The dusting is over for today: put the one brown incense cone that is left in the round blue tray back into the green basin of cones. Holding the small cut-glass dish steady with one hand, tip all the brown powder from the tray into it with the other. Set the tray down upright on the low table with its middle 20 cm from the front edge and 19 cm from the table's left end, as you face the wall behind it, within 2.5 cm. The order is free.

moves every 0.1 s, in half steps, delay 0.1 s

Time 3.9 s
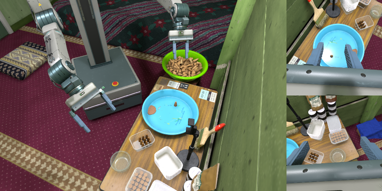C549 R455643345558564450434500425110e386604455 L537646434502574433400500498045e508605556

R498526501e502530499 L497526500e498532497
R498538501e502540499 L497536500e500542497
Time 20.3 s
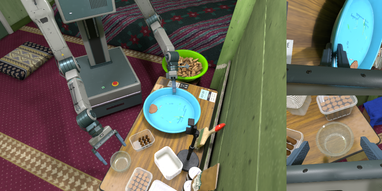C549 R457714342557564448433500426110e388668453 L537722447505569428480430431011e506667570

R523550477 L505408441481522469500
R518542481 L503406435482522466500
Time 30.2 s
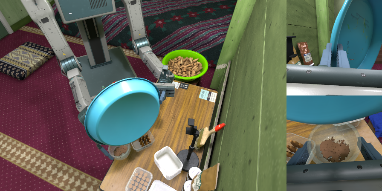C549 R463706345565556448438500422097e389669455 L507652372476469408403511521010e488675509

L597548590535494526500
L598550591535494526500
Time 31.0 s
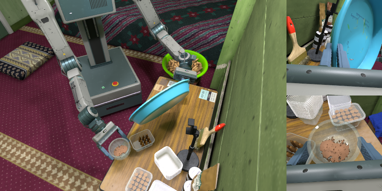C549 R463706345565556448438500422097e389669455 L541671402486507401404474512010e516669542

L554564580538496529500
L546566576536496530500
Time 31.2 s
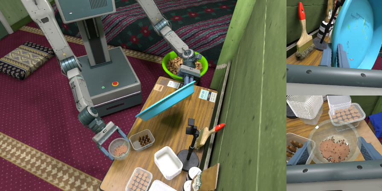C549 R463706345565556448438500422097e389669455 L547677410486517402407465507010e522665548

L540568575536496530500
L539568574536498530500
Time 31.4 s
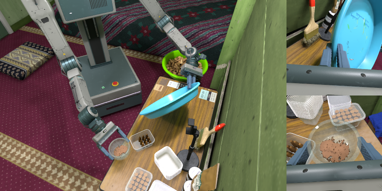C549 R463706345565556448438500422097e389669455 L553684418485529405411455500010e526662553

L539568574536498530500
R499496498 L537568575536498530500
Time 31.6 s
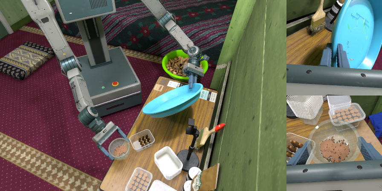C549 R463706345565556448438500422097e389669455 L556690424483538409415447494010e529659556

R498498491502504503500 L536568576538496529500
R497500480505508506500 L536566576538498529500
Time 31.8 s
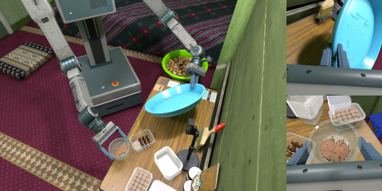C549 R463706345565556448438500422097e389669455 L559697431479546414420441488010e531656558

R496508468510512510500 L536564576538498529500
R494522459511514511500 L537564575536498530500
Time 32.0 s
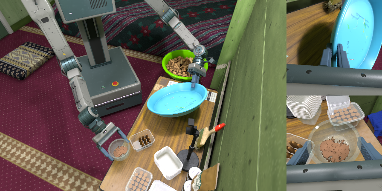C549 R463706344564557448437500422097e390668454 L562701435477552418424437482010e534654559

R494544466510512510500 L535564574536496530500
R495564481 L533564573535496529500
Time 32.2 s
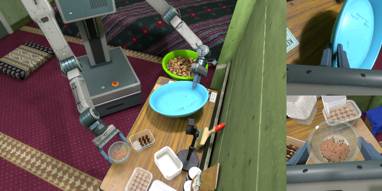C549 R463708340559561448433500425097e391666450 L566709444471560426432433472010e535653559

R496574495 L524566557531498524500
R497568500 L515564539526498518500
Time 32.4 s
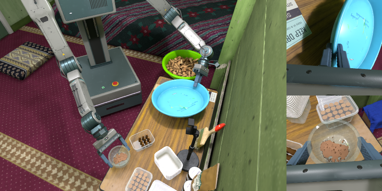C549 R463713338556564447431500427097e392664447 L569715450466565432438430464010e537652558

R497552500 L505552519517500512500
R497534500 L502534509
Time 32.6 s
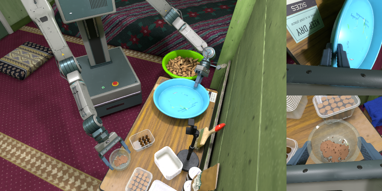C549 R463720338556564447431500428097e392663445 L571721454462569438442430458010e537653554

L498514501
R498502501
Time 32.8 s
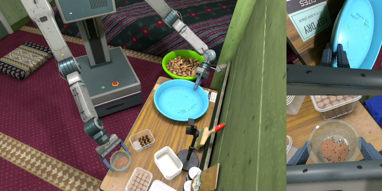C549 R463724337556564447431500428097e392662444 L571725455461570441444430455010e536655551

hold
hold
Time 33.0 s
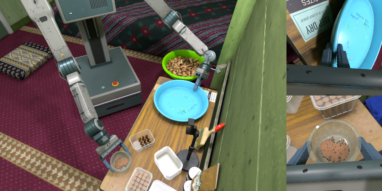C549 R463725337556564447431500428097e392662443 L571726455461570441444431455010e536655550

hold
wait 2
L499494498
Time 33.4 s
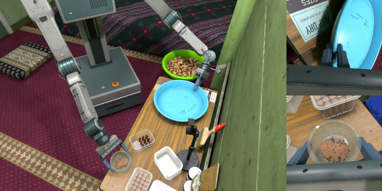C549 R463725338556564447431500428097e392662443 L571726455461570441444431455010e536655550

hold
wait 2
R500496500500500500513 L498496501500500500517
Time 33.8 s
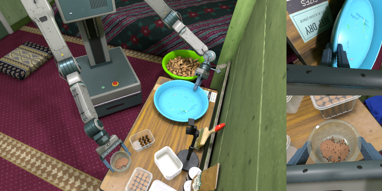C549 R463725338556564447431500428097e392662443 L571726455461570441444431455010e536655550

hold
hold
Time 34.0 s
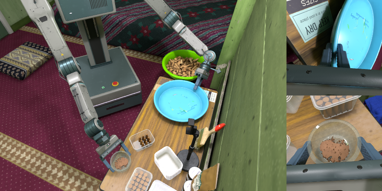C549 R463725337556564447431500428097e392662443 L571726455461571441444431454010e536655550

hold
hold
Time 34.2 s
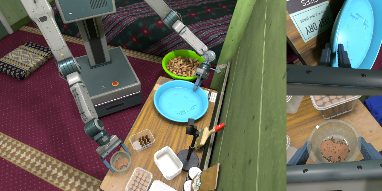C549 R463725337555564447431500428106e392662443 L571726455461571441444431454025e536655550

hold
R497496502 L501496502
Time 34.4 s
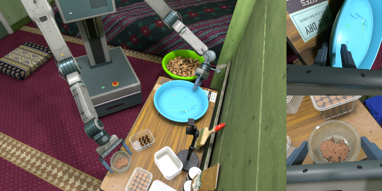C549 R463725337556564447431500428110e392662443 L571726455461570441444431455027e536655550

R493484508 L505488509
R487468513 L511476517
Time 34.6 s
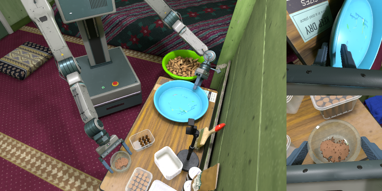C549 R463725338556564447431500428110e392662443 L571726455461570441444431455027e536655550

R477446523 L516460531
R468426530 L518446539499500498513
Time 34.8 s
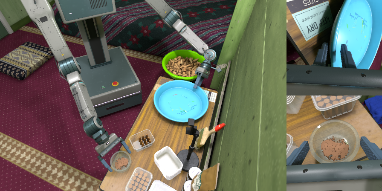C549 R462722339555564447431500428110e392663445 L572724456461570441444431455027e536654551

R458412540 L497432545
R451406545 L477426545500500500518
